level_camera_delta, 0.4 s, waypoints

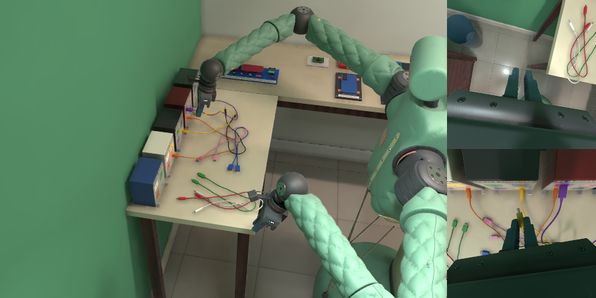R -89 1223 1533, -26 97 -1, -4 0 100, 10. L 113 1168 915, -42 91 8, 18 0 98, 12. Base. Camera 1366, 1 68 73, 100 -1 0

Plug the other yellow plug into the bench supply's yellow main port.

R463534392500519500490 L500500500500500500500 B500500500
